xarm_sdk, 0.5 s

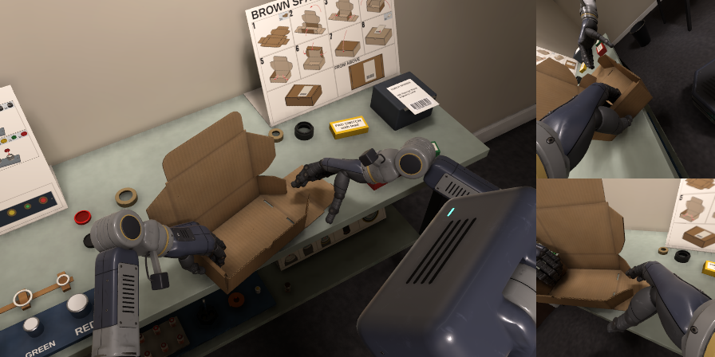R 526 -159 865, -4 67 -74, 100 8 2, 96, tips 15 -12 123, 21 104 125, 4 107 126, -13 107 121, -28 105 102. L 511 111 831, 0 -7 -100, 2 100 -7, 14, tips 15 -42 123, 21 -73 125, 4 -69 124, -12 -67 121, -27 -70 109. Base. Camera -47 258 1758, 57 -31 -76, -50 -87 -2
right.set_servo_cartesian([526.2, -158.8, 865.5, 178.7, -42.1, 95.4])
right.set_gripper_position(850)
right.move_thumb(15.5, -12.1, 122.7)
right.move_index(20.9, 104.1, 124.8)
right.move_middle(3.9, 106.8, 125.7)
right.move_ring(-12.7, 106.8, 121.2)
right.move_little(-28.1, 104.7, 102.0)
left.set_servo_cartesian([511.3, 110.7, 831.3, -176.1, -0.1, 178.9])
left.set_gripper_position(124)
left.move_thumb(15.1, -42.2, 122.9)
left.move_index(21.2, -73.2, 124.8)
left.move_middle(4.5, -69.2, 124.2)
left.move_ring(-12.5, -66.5, 121.1)
left.move_little(-27.3, -70.4, 109.0)
base.move(0.0, 0.0, 0.0)

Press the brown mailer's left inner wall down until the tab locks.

right.set_servo_cartesian([541.9, -157.7, 847.9, 179.9, -44.2, 95.0])
right.move_thumb(15.4, -12.6, 122.4)
right.move_index(20.4, 105.9, 124.0)
right.move_ring(-12.7, 106.7, 121.3)
right.move_little(-28.1, 104.8, 102.2)
left.set_servo_cartesian([511.1, 110.7, 831.3, -175.9, -0.1, 178.8])
left.set_gripper_position(3)
left.move_thumb(15.9, -48.5, 120.8)
left.move_index(21.0, -67.7, 123.9)
left.move_middle(4.5, -68.4, 123.6)
left.move_ring(-12.5, -67.4, 121.1)
left.move_little(-27.4, -71.2, 109.0)
base.move(0.0, -0.1, 0.0)
